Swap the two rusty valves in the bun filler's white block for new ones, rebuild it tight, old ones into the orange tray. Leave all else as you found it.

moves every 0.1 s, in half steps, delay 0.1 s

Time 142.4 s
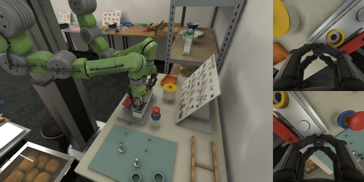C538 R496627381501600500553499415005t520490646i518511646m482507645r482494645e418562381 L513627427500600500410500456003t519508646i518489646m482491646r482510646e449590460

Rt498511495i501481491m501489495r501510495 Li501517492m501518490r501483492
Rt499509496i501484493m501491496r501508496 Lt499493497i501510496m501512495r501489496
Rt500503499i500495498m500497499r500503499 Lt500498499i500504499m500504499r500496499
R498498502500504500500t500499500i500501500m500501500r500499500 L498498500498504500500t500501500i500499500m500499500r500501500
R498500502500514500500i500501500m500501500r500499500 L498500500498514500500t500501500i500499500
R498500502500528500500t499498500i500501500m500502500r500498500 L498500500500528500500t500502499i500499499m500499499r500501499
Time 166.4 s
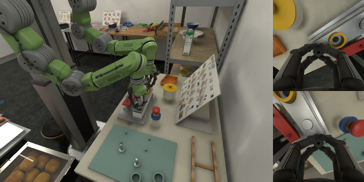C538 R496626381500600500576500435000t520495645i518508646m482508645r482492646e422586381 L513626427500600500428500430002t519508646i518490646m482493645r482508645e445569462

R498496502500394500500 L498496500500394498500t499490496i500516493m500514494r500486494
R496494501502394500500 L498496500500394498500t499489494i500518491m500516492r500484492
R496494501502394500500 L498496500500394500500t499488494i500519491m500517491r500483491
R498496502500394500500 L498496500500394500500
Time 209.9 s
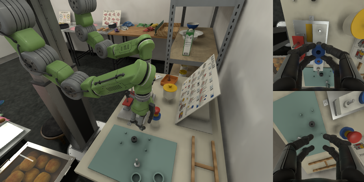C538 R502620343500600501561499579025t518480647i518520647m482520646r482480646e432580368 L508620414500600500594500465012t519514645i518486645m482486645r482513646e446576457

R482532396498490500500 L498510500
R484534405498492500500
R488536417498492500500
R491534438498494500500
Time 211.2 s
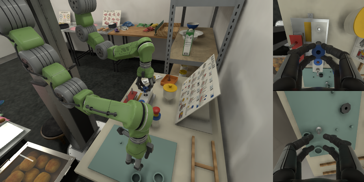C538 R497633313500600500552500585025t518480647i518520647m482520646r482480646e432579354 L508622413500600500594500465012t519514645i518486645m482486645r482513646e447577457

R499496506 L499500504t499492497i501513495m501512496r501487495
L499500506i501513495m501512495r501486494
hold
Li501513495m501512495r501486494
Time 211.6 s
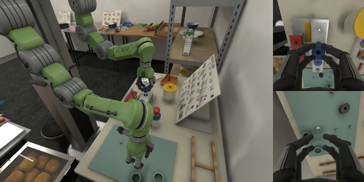C538 R497633314500600500552500585025t518480647i518520647m482520646r482480646e432579354 L508623413500600500594500465012t519514645i518486645m482486646r482513646e447577457

Li501513494m501512495r501486494
Li501513494m501512495r501486494
L500502502i501513494m501512495r501486494
L500504502i501513495m501512495r501486494
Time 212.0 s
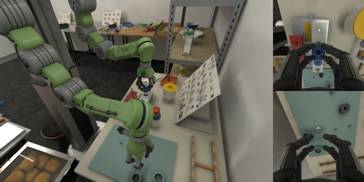C538 R497633314500600500552500585025t518480647i518520647m482520646r482480646e432579354 L508623413500600500594500465012t519514645i518486645m482486645r482513646e446577457

L500510502i501513495m501512495r501486494
L498518502i501513495m501512495r501486494
L498522502i501513495m501512496r501486495
L498522500i501513495m501512496r501486495
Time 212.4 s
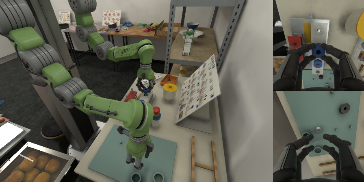C538 R497633314500600500553500585025t518480647i518520647m482520646r482480646e432579354 L508626414500600500594500465012t519514645i518486645m482486645r482513646e446578457

L498524502i501513494m501512495r501486494
L498524502i501513495m501512495r501486494
L500520502i501513495m501512495r501486494
L500516502i502513495m502512495r502486494
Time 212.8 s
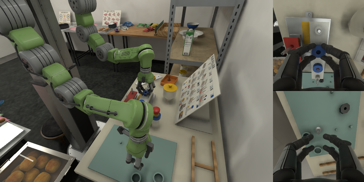C538 R497633314500600500553500585025t518480647i518520647m482520646r482480646e432579354 L508632413500600500594500465012t519514645i518486645m482486645r482513646e446581458

L500508502i502513495m502512495r502486494
L498502502i502513495m502512495r502486494
Li502513495m502512495r502487494
Li502513495m502512495r502487494
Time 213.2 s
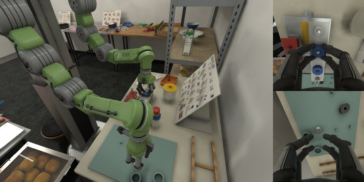C538 R497633314500600500553500585025t518480647i518520647m482520646r482480646e432579354 L508633413500600500594500465012t519514645i518486645m482486645r482513646e446581458

Lt499494498i501510496m501509497r501490496
Lt500498499i500503499m500503499r500496499
Lt500501500i500499500m500499500r500501500
Lt500501500i500499500m500499500
Lt500502500i500498500m500498500r500502500
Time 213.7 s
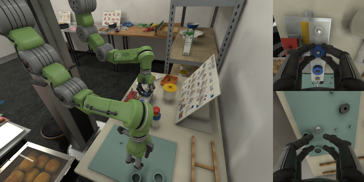C538 R497633314500600500553500585025t518480647i518520647m482520646r482480646e432579354 L508633413500600500594500465014t519514645i518484646m482485646r482513646e446581458

Lt500503500i500498500m500498500r500502500
Lt500506500i500494500m500494500r500508500
Lt499510500i500490500m500490500r500513500
Lt499508501i500488501m500488501r500514501
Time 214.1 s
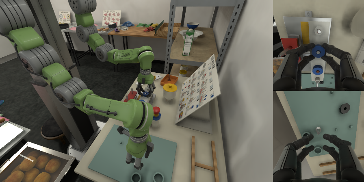C538 R497633314500600500553500585025t518480647i518520647m482520646r482480646e432579354 L508633413500600500594500465023t519519646i518481646m482481646r482518646e446581458

Li500489501m500489501r500512501
Li500492501m500492501r500508501
Li500495501r500501500
Li500503500m500501500r500496500
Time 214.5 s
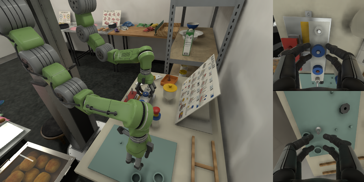C538 R497633314500600500553500585025t518480647i518520647m482520646r482480646e432579354 L508633413500600500594500465040t518526647i518470646m482471646r482530647e446581458

Li500505500m500504500
L498496502r500496500
L498482502i500503500m500503500
L498468498
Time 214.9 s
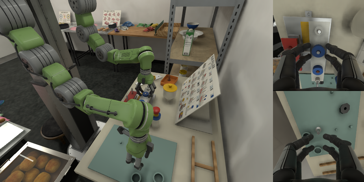C538 R497633314500600500552500585025t518480647i518520647m482520646r482480646e432579354 L508632413500600500594500465037t518526647i518473647m482473647r482527647e446581458

L491466480
L482472459
L475484438502500500500
L471496427
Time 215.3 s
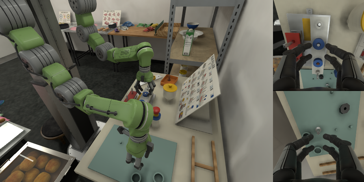C538 R497633314500600500553500585025t518480647i518520647m482520646r482480646e432579354 L506627409500600500594500465036t518526647i518474647m482474647r482526647e446579456

L473512437
L480524459
L491530480
L496528497
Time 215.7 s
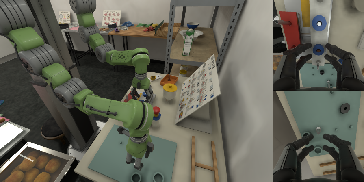C538 R497633314500600500552500585025t518480647i518520647m482520646r482480646e432579354 L501629395500600501594500465036t518526647i518474647m482474647r482526647e448579449

L497516504
hold
hold
L500500502
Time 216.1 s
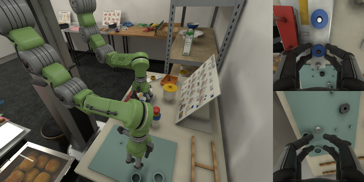C538 R497633314500600500552500585025t518480647i518520647m482520646r482480646e432579354 L501633395500600501594500465036t518526647i518474647m482474647r482526647e447580449

Lt500497500i500503500m500503500r500497500
Lt500492500i500508500m500508500r500492500
Lt500488500i500501500m500501500r500488500
Lt500489500m500499500r500488500
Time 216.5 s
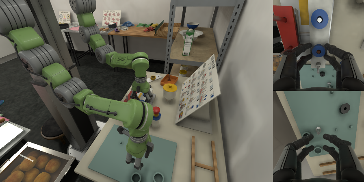C538 R497633314500600500553500585025t518480647i518520647m482520646r482480646e432579354 L501633395500600500594500465030t518521647i518475647m482475647r482522647e447580449

Lt500500499i500506498m500505498r500498499
Lt500499497i500511496m500513496r500497497
Lt500499497i500512496r500496496
Lt500496499i500508499r500494498
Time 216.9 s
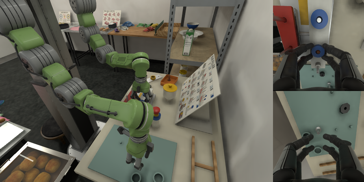C538 R497633314500600500552500585025t518480647i518520647m482520646r482480646e432579354 L501633395500600501594500465018t518517645i518483644m482482645r482516645e447580449

Lt500495499i500506499m500505499r500494498
Lt500494499m500505500r500494499
Li500506498m500505499r500494498
L498496502i500507498m500506498r500494498
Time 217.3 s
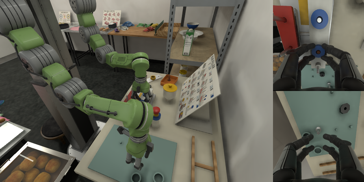C538 R497633314500600500553500585025t518480647i518520647m482520646r482480646e432579354 L501633395500600500594500465016t518515645i518484645m482483645r482514645e447580449

L498480502t500495498m500507498r500494498
L498464502i500508498r500493498
L498456502m500507498
L499454504i500508497
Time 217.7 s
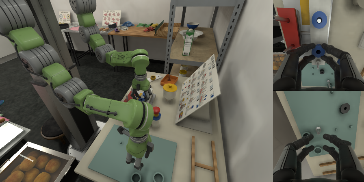C538 R497633314500600500552500585025t518480647i518520647m482520646r482480646e432579354 L501628395500600500594500465015t519515645i518484645m482484645r482514645e447579449

L502452516t500494498m500508497r500493497
L505452533i500509496r500492497
L513454561t499493497i500510496m500509496r500491496
L523458587t499492497i500511496m500510496r500490496
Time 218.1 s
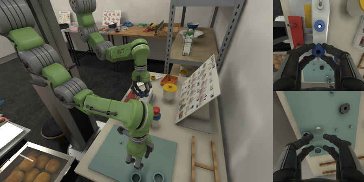C538 R497633314500600500553500585025t518480647i518520647m482520646r482480646e432579354 L502618399500600500594500465015t519515645i518485645m482484645r482514645e448575450

L535466604
L546476610
L558490610
L567506605
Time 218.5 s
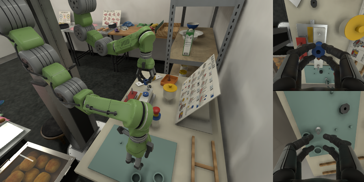C538 R497633314500600500553500585025t518480647i518520647m482520646r482480646e432579354 L511611421500600499594500465014t519515645i518485645m482485645r482513645e447572458

L575526594
L578546585
L574566570
L564584556
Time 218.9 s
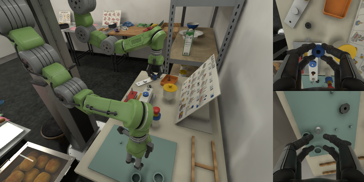C538 R497633314500600500553500585025t518480647i518520647m482520646r482480646e432579354 L527619440499600500594501465014t519515645i518485645m482485645r482513645e454572463

L549596540
L533600525
L518586515
L505568507
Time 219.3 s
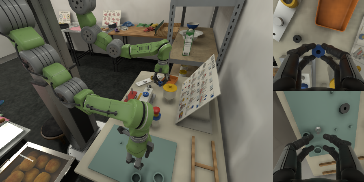C538 R498633314500600500552500585025t518480647i518520647m482520646r482480646e432580354 L537639448498600501594502465014t519515645i518485645m482485645r482513645e462578464

L500550502
L498534502
L498516502
L500504500
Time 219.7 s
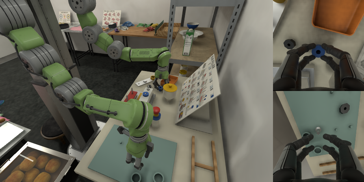C538 R497633314500600500552500585025t518480647i518520647m482520646r482480646e432580354 L537649448499600501594501465014t519515645i518485645m482485645r482513645e462580465

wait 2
L498498502i501511496m501509497r501491497
hold
Lt500496498i500505498m500505498r500495498
Lt500499500i500500501m500501500r500499500
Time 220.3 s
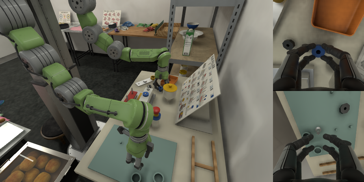C538 R497633314500600500553500585025t518480647i518520647m482520646r482480646e432579354 L538649448500600500594500465014t519515645i518485645m482484645r482513645e462581465

Lt500501500i500499500m500499500r500501500
Lt500502500i500499500m500498500r500502500
Lt500502500i500498500m500498500r500502500
Lt500503500i500497500m500497500r500502500
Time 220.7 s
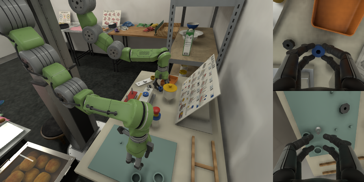C538 R497633314500600500553500585025t518480647i518520647m482520646r482480646e432579354 L538649448500600500594500465018t519517645i518483645m482483645r482516645e462581465

Lt500507500i500492500m500493500r500508500
Lt500507501i500492501m500494501r500509501
Lt500506501i500494501m500495501
Lm500497501
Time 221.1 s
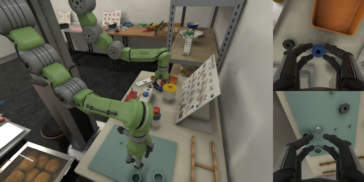C538 R497633314500600500553500585025t518480647i518520647m482520646r482480646e432579354 L538649448500600500594500465033t519524646i518475646m482476646r482524646e462581465

hold
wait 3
L498488500
L498470500
L498450500
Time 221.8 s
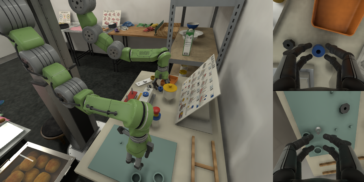C538 R497633314500600500553500585025t518480647i518520647m482520646r482480646e432579354 L538648448500600500594500465035t519525647i518475646m482475646r482525646e462581465

L496432499
L493414493
L486400484
L480394471
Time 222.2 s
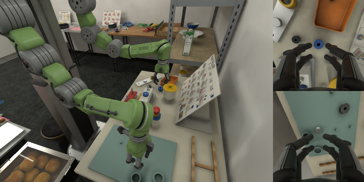C538 R497633314500600500553500585025t518480647i518520647m482520646r482480646e432579354 L537634447501600500594499465035t519525647i518475646m482475646r482525646e461578465

L468400455
L457418437
L447440421
L439466412
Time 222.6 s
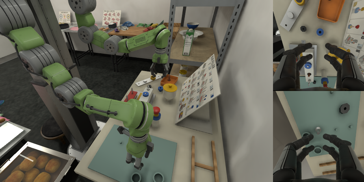C538 R497633314500600500553500585025t518480647i518520647m482520646r482480646e432579354 L531614438501600500594499465035t519525647i518475646m482475646r482525646e459571461

L436492405
L436512403
L436528405
L437540409e480520473
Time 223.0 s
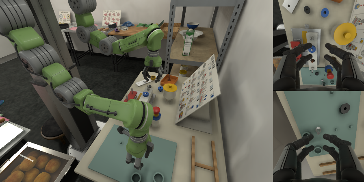C538 R497633314500600500553500585025t518480647i518520647m482520646r482480646e432579354 L518611418501600501594500465035t519525647i518475646m482475646r482525646e454571455

L440548414
R498504502 L445552423
R498516502 L453550434
R498526502 L465546450
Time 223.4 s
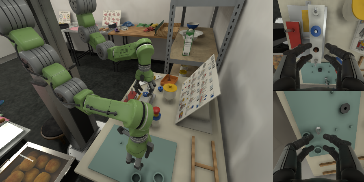C538 R497633314500600500553500585025t518480647i518520647m482520646r482480646e432580354 L505621399500600501594500465035t519525647i518475646m482475646r482525646e450575449

R500532502 L477540468
R498530502 L488534486
R498520502 L494530497
R497512504 L498520502
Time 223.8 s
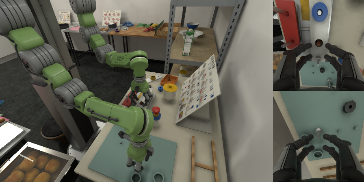C538 R497640313500600500553500585025t518480647i518520647m482520646r482480646e432580354 L500630391500600501594501465035t519525647i518475646m482475646r482525646e448579447

hold
L499500504
hold
hold
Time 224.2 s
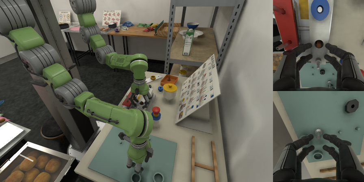C538 R497642314500600500553500585025t518480647i518520647m482520646r482480646e431581354 L499633390500600501594500465035t519525647i518475646m482475646r482525646e448580447

Rt500506500i500494500m500496501r500504501 Lt500495500i500504500m500504500r500496500
hold
Rt500506500m500496500r500505500 Lt500495500i500504500
Rt500506500i500494500m500494500r500506500 Lt500495500i500504500m500504500r500496500
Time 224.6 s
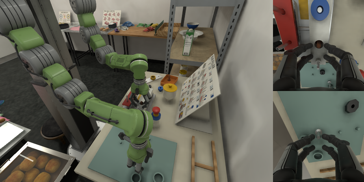C538 R497642314500600500553500585015t518485647i518516647m482517647r482483647e431581354 L500633391500600500594500465028t519521647i518478646m482478646r482522646e448580447

Ri500495500m500494500r500506500 Lt500495500i500504500m500504500r500496500
Rr500505500 Lt500495500i500504500m500504500r500496500
Rt500504498i500493497m500495497r500505497 Lt500495500i500504500m500504500r500496500
Rt500508496i500487494m500490495r500510495 Lt500495500i500504500m500504500r500496500
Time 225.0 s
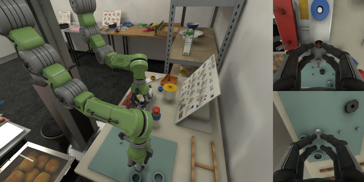C538 R497642314500600500553500585009t518488647i518513648m482511647r482489647e431581354 L499633391500600500594500465018t519515647i518482646m482482646r482518646e448580447

Rt500509495i500486493m500490494r500511494 Lt500495500i500504500m500504500r500496500
Rt500510495i500485493m500491496r500509496 Li500504500m500504500r500496500
Rt500511495i500485493m500492496r500508496 Li500504500m500504500r500496500
Lt499500500i500499500m500504500r500496500
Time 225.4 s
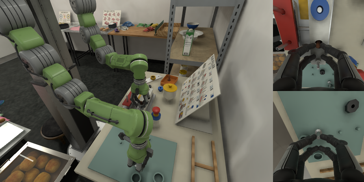C538 R497642314500600500553500585007t518489646i518512646m482506644r482494644e431581354 L500633391500600500594500465010t519511647i518485647m482486646r482514646e448580447

Lt499497499i500504499m500502499r500498499
Lt500492497i500510496m500508497r500492497
Lt500488495i500516493m500513494r500487494
Lt500488494i500516493m500512494r500488494
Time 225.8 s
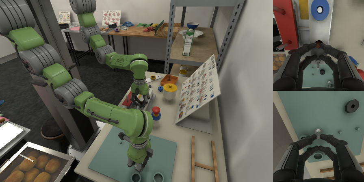C538 R497642314500600500553500585007t518489646i518512646m482506643r482494643e431581354 L500633391500600501594500465008t518510647i518486646m482493644r482507644e448580447

Lt500488495i500517493m500510496r500490496
hold
hold
R499480504 L498482502m500509496
R499462506 L498464502
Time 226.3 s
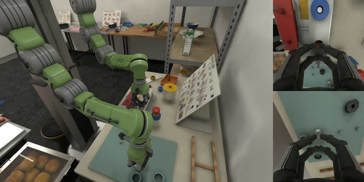C538 R497642314500600500553500585007t518489646i518512646m482506643r482494643e431581354 L500633391500600500594500465007t518509646i518487646m482494644r482506644e448580447

R501446520500494500500 L498456502
R502440541500490500500 L499456504t500489495i499516493m500508496r500492496
R506438568500484502500 L503456509500498500500i499515494r500493497
R509440588500478502500 L509460518500494500500i499515494m500507497
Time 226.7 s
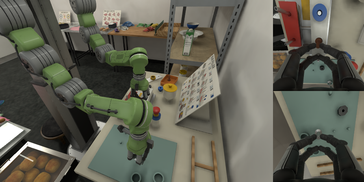C538 R498630319501600500548500588007t518489646i518512646m482506643r482494643e431581358 L500623391500600500594500465007t518509647i518487646m482494644r482506644e448577447

R509446601500476500500 L525468538500486500500t500490496i499515494
R508450606502474500500 L540474557500478500500i499515494
R509456611502472502500 L553480575500470500500
R511460611502472502500 L561486588500462500500
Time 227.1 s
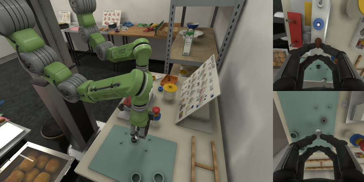C538 R500619341501600499531500595007t518489646i518512646m482506643r482494643e430580367 L506617400500600500597500477007t518509647i518487646m482494644r482506644e451575450

R509466613502472502500 L567492593500460500500t500491496i499513495m500505497r500495497
R509470613502472502500 L567496593502460500500i499512496m500504498r500496498
R509476613502472500500 L567500593502460500500t500492496i499511496
R509482613500472500500 L567504593502460500500t500491496i499513495
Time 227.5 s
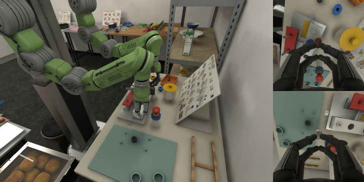C538 R502613362500600500513500599007t518489646i518512646m482506643r482494643e431578374 L519616417500600499600500503007t518509647i518486646m482494644r482506644e455574455

R507494612500472500500 L567510593502460498500i499514495m500506498r500495498
R508504608502474500500 L567514593500460498500t500490496i499515494m500507497r500493497
R506520590502478500500 L565520591500462498500i499516494
R504534565502482500500 L563526589502462498500i499515494
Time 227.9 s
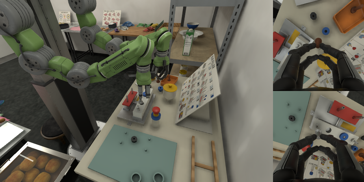C538 R505612386500600499493501600007t518489646i518512646m482506643r482494643e432577383 L534618437499600499594501533007t518509647i518486647m482494644r482506644e463574461

R500538536 L562536586502462498500i499514494m500506497r500494497
R500532514 L558544582500464498500t500491496i499512495m500504498r500496498
R498520502 L548554568500470498500t500492497i498511496m500503499r500497499
L536562554501476496500t500493497i498510496
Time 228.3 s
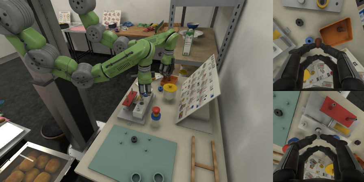C538 R506619396499600500485500599007t518489646i518512646m482506643r482494643e433580387 L549626457499600500581501558007t518509647i518487647m482494644r482506644e473574467

R494498499500498500500 L521558532501486496500i498510496m500503499r500497499
L510550514501492496500i498509497m500502499r500498499
R496498497 L502538502i498509497
L498526498t500494497i498508497m500501499r500499499
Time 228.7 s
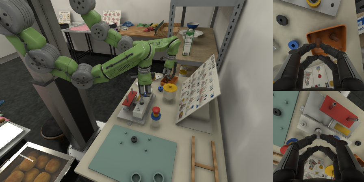C538 R506620396500600500484500599007t518489646i518512646m482506643r482494643e432581387 L555639465499600499573501568007t518510647i518486647m482494644r482507644e478575470

L496514497i498508496
Li498509496
Lt500491496i498512495m500505498r500495498
Re490466498 L496498497t500488495i498516494m500509496r500491496
